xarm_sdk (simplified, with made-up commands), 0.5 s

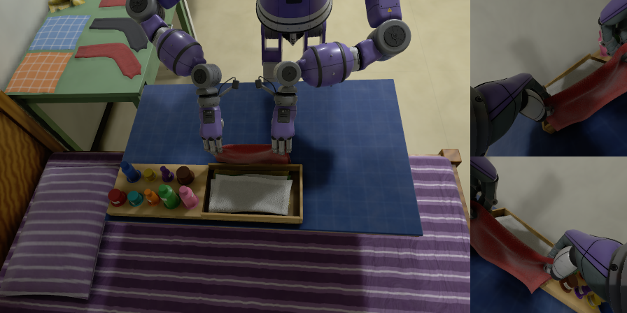R 516 -229 124, 14 0 -99, 99 5 14, 1, tips 15 44 122, 18 60 125, 4 60 125, -13 54 122. L 516 -44 124, 13 -1 -99, -99 6 -13, 0, tips 17 -45 122, 22 -60 125, 4 -58 125, -12 -54 122. Base. Camera 1058 -15 992, -50 -16 -85, -8 99 -13
right.set_servo_cartesian([516.4, -228.8, 124.2, 172.2, 0.2, 92.9])
right.set_gripper_position(11)
right.move_thumb(15.4, 43.5, 121.5)
right.move_index(17.7, 59.6, 125.2)
right.move_middle(4.3, 59.9, 124.9)
right.move_ring(-12.7, 54.0, 121.9)
left.set_servo_cartesian([516.4, -43.7, 123.6, -172.4, 0.0, -93.3])
left.set_gripper_position(0)
left.move_thumb(16.8, -45.4, 121.7)
left.move_index(22.4, -59.9, 125.5)
left.move_middle(4.4, -58.2, 124.8)
left.move_ring(-12.3, -53.7, 121.9)
base.move(0.0, 0.0, 0.0)

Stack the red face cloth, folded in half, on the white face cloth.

right.set_servo_cartesian([560.8, -229.2, 112.3, 172.7, 0.4, 92.9])
right.set_gripper_position(0)
right.move_thumb(18.9, 65.2, 110.2)
right.move_index(19.4, 40.3, 117.3)
right.move_middle(4.3, 51.6, 121.5)
right.move_ring(-12.6, 54.5, 121.7)
left.set_servo_cartesian([561.2, -43.7, 112.6, -172.8, -0.2, -93.3])
left.set_gripper_position(4)
left.move_thumb(18.6, -68.4, 109.6)
left.move_index(20.2, -41.5, 118.1)
left.move_middle(4.7, -50.6, 121.4)
base.move(0.0, -0.1, 0.0)
